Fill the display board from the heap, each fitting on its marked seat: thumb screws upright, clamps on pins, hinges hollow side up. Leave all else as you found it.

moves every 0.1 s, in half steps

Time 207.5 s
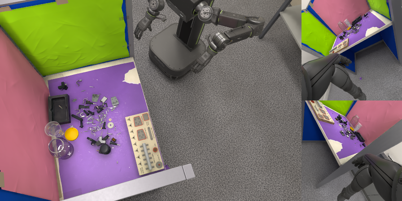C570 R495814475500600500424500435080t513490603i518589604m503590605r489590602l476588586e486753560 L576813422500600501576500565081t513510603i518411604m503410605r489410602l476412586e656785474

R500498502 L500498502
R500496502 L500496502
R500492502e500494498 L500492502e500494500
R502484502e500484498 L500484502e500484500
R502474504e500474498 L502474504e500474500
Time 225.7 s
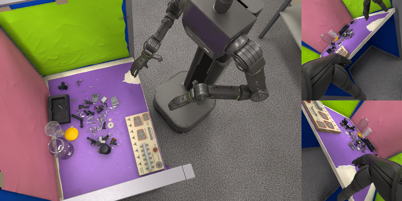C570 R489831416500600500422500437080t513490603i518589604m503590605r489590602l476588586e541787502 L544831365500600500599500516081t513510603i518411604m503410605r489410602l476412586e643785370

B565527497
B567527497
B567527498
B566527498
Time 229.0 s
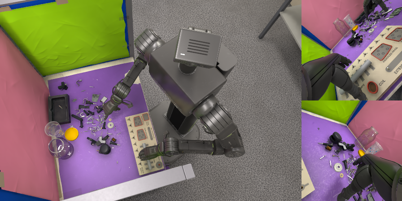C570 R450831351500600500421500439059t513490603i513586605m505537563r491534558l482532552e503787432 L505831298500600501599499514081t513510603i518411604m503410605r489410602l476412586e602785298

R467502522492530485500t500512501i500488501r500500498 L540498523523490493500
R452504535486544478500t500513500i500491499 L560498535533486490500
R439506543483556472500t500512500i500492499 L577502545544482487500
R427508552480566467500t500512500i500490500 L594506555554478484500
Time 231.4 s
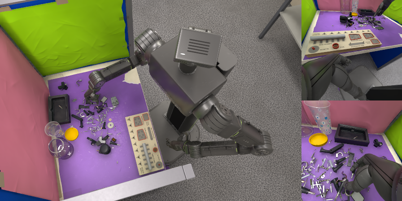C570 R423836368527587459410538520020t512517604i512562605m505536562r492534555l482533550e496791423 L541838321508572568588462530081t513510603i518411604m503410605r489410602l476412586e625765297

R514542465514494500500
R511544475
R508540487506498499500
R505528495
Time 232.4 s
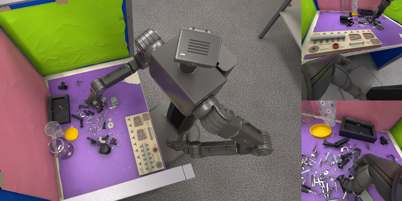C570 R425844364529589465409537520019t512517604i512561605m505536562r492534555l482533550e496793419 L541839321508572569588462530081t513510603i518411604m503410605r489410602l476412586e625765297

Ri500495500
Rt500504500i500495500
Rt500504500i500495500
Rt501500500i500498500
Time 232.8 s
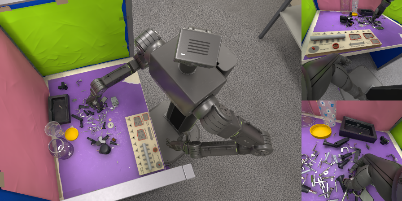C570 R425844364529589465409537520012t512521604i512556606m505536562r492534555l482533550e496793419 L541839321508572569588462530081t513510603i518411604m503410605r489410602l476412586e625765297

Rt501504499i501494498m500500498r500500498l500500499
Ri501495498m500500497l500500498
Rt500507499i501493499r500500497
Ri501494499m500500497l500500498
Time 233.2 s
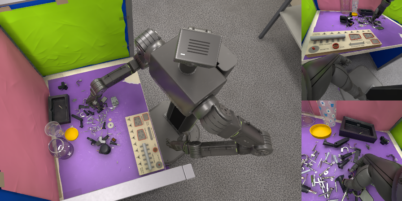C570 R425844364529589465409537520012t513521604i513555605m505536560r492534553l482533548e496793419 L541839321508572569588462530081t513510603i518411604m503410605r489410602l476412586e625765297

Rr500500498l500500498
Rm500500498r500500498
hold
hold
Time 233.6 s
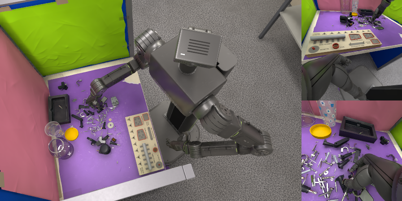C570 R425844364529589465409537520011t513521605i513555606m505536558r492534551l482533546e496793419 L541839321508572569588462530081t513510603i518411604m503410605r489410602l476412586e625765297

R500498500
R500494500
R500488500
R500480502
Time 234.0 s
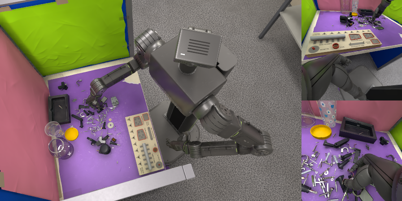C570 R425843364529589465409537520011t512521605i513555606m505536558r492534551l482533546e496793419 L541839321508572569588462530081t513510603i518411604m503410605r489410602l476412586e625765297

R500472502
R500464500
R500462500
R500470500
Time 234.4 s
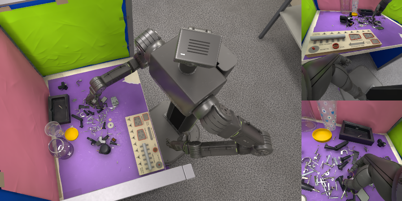C570 R425837364529589465409537521011t512521605i513555606m505536557r492534551l482533546e495793420 L541839321508572569588462530081t513510603i518411604m503410605r489410602l476412586e625765297

hold
hold
hold
hold
R510498487498486504500
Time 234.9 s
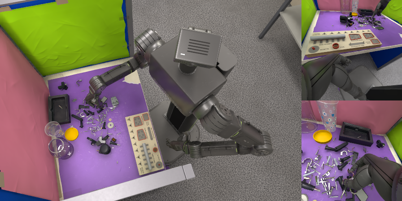C570 R425836364529589465409537520011t512521605i513555606m505536557r492534551l482533546e495793420 L541839321508572569588462530081t513510603i518411604m503410605r489410602l476412586e625765297

R521498472493472507500
R538496454489452511500
R551496440484438514500
R563494427482424518500
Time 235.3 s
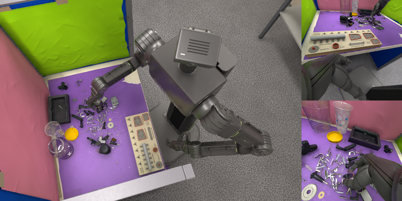C570 R429836358531589467406533500011t512521605i513555606m505536557r492534551l482533546e495792422 L541839321508572569588462530081t513510603i518411604m503410605r489410602l476412586e625765297

R570494416478414520500
R577494408475408521500
R579494407475404521500
R580492405475404521500
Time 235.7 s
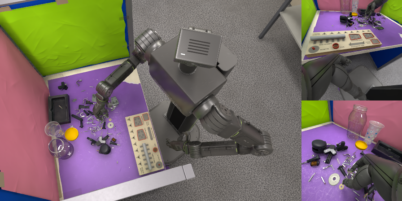C570 R441835345536589473414520454011t512521605i513555606m505536557r492534551l482533546e492790427 L541839321508572569588462530081t513510603i518411604m503410605r489410602l476412586e625765297

R579492407475404521500
R579492407475404521500
R579492407475404521500
R579492407475404521500
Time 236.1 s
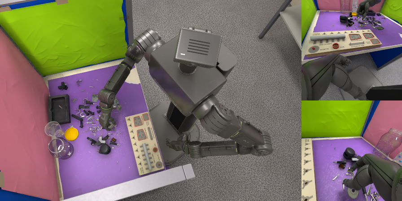C570 R453834331537591481446504416011t512521605i513555606m505536557r492534551l482533546e482788425 L541839321508572569588462530081t513510603i518411604m503410605r489410602l476412586e625765297

R580492405475404521500
R579490407473404521500
R579490409473404523500
R581490413471404527500
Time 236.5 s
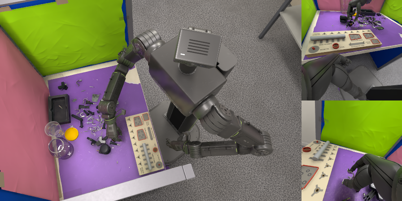C570 R465833316534593487494489401011t512521605i513554606m505536557r492534551l482533546e471789415 L541839321508572569588462530081t513510603i518411604m503410605r489410602l476412586e625765297

R580490417468408530500
R579490425464410534500t502506499i500495499m500501499r500501499l501501499
R577488430460414536500e488504418
R576488436455416537500
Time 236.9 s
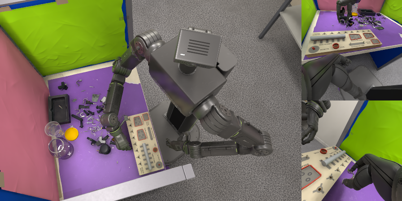C570 R477832304524596485543475413012t513521605i513555606m505537557r492535550l482534546e466789402 L541839321508572569588462530081t513510603i518411604m503410605r489410602l476412586e625765297

R573488442453418539500
R573490446451420539500
R571490446451422541500t499506498
R571492446451422541500
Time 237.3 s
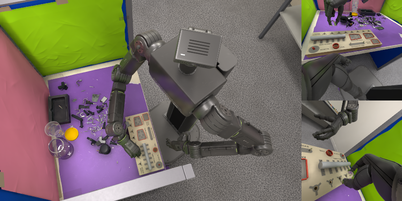C570 R488830294514594469580471448012t514522605i512555606m505537557r492535550l482534545e466789391 L541839321508572569588462530081t513510603i518411604m503410605r489410602l476412586e625765297

R571492448451422539500
R568494450451422539500
R566494451453426537500
R560496455458432533500
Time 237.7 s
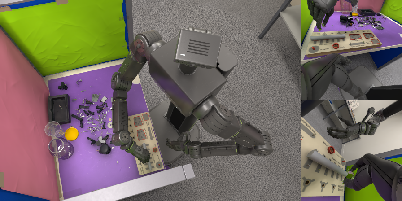C570 R498829285512586451598482491012t513522604i512555606m505537557r492535550l482534545e466788379 L541839321508572569588462530081t513510603i518411604m503410605r489410602l476412586e625765297

R551502462462442530500
R538514472473456521500
R524524483482472514500
R513522493
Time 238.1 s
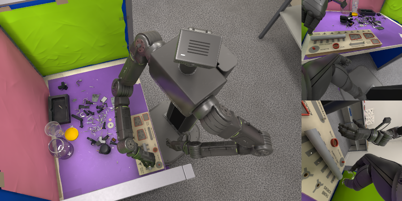C570 R505831280515579441598496520012t513522604i512555606m505537557r492535550l482534545e468786371 L541839321508572569588462530081t513510603i518411604m503410605r489410602l476412586e625765297

R506514499
R502506502498498502500
hold
hold
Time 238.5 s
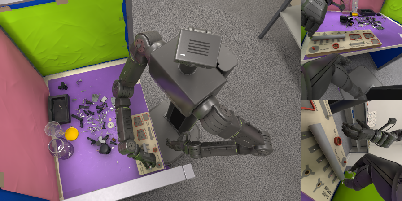C570 R506833279516578440597498522012t513522604i512555606m505537557r492535550l482534545e468786370 L541839321508572569588462530081t513510603i518411604m503410605r489410602l476412586e625765297

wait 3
Ri501493498
R500498504
hold
hold
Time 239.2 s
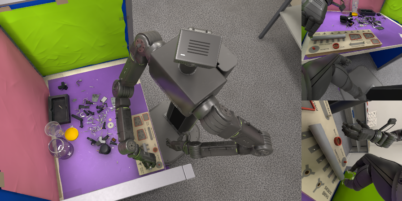C570 R506832279516578440597498522012t513521604i513554605m505537557r492535550l482534545e468786370 L541839321508572569588462530081t513510603i518411604m503410605r489410602l476412586e625765297

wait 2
R498502502500498500500
R498506502500494500500
R496510500502492498500
R498512500502492498500
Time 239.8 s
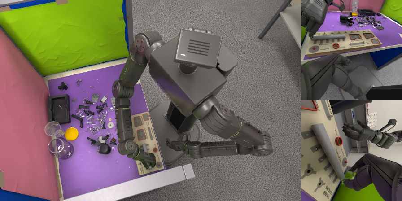C570 R505833279517578440597498524012t513521604i513554605m505537557r492535550l482534545e468786369 L541839321508572569588462530081t513510603i518411604m503410605r489410602l476412586e625765297

R498512500
R500512502
R500512502
R500512502
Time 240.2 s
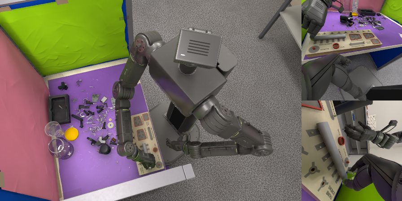C570 R505835279519579441596497527012t513521604i513554605m505537557r492535550l482534545e469786368 L541839321508572569588462530081t513510603i518411604m503410605r489410602l476412586e625765297

R500512502
R500512502
R500512504
R500512504
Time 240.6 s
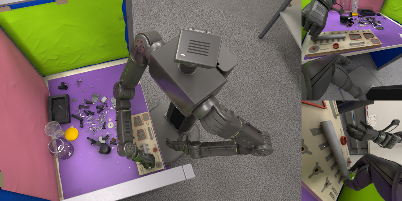C570 R505837279519579441596497527012t513521604i513554605m505537557r492535550l482534545e470786367 L541839321508572569588462530081t513510603i518411604m503410605r489410602l476412586e625765297

R500512502
R500512502
hold
hold
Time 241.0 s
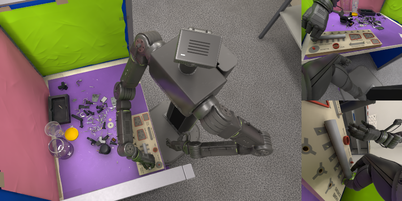C570 R505839279519579441596497527012t513521604i513555605m505537557r492535550l482534545e471786367 L541839321508572569588462530081t513510603i518411604m503410605r489410602l476412586e625765297

hold
hold
Rt500503500i501497500
Rt501500500i500499500
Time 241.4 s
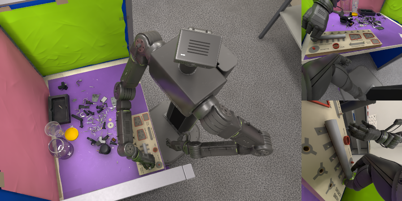C570 R505840279519579441596497527012t512521604i513555606m505537557r492535550l482534545e471786367 L541839321508572569588462530081t513510603i518411604m503410605r489410602l476412586e625765297

Rt500499500i500501500
Rt500498500i499501500
Rt500497500i500502500
Rt500497500i500503500
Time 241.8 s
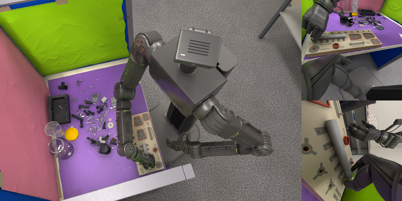C570 R505840279519579441596497527015t512520604i512556606m505537557r492535550l482534545e471786367 L541839321508572569588462530081t513510603i518411604m503410605r489410602l476412586e625765297

Rt500495500i500504500
Rt501495500
Rt501497500
hold
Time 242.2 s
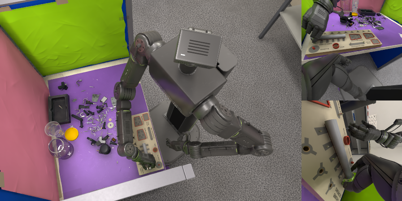C570 R505840279519579441596497527021t513515604i512560606m505537557r492535550l482534545e471786367 L541839321508572569588462530081t513510603i518411604m503410605r489410602l476412586e625765297

Rt500502500i500502499m500499503r500500502l500500501
Rm500499504r500499504
Rm500500504
Rm500500503l500500501
Rr500500502l500500501
Rr500500501l500500501
R499490506l500500501
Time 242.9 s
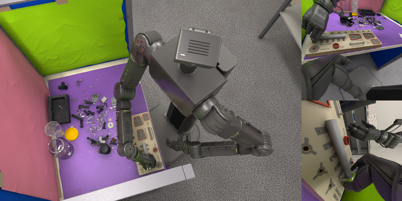C570 R505840279519579441596497527020t513516604i512562605m505536562r492534555l482534547e471786367 L541839321508572569588462530081t513510603i518411604m503410605r489410602l476412586e625765297

R499472512l500500501
R498450516
R496430516l500500501
R496420514
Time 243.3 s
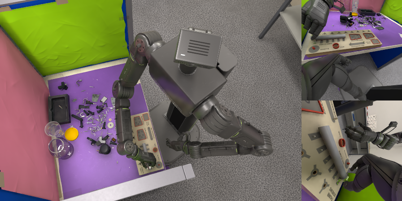C570 R505834281519579441596497527020t513517604i512562605m505536562r492534555l482534548e468786370 L541839321508572569588462530081t513510603i518411604m503410605r489410602l476412586e625765297

R499424508r500500501
R499440506m500500501l500499501e471486503
R500462504e478488499
hold
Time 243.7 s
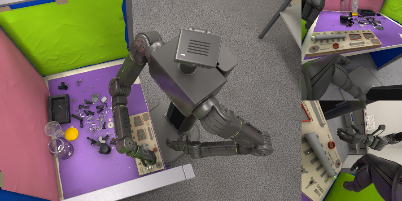C570 R504824281518579441596497526020t513517604i512562605m505536562r492534556l482533549e464784371 L541839321508572569588462530081t513510603i518411604m503410605r489410602l476412586e625764297

hold
hold
hold
hold
R498498500
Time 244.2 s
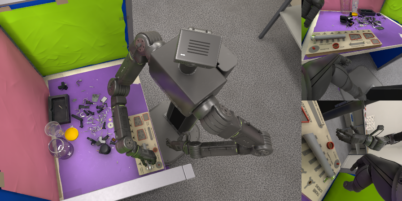C570 R505823281519579441596497527020t513517604i512562605m505536562r492534556l482533550e463784371 L541839321508572569588462530081t513510603i518411604m503410605r489410602l476412586e625764297

R492496497500506498500
R477490493505518493500e505506507
R455482489510534485500e510512515
R431476486515552478500e515518524
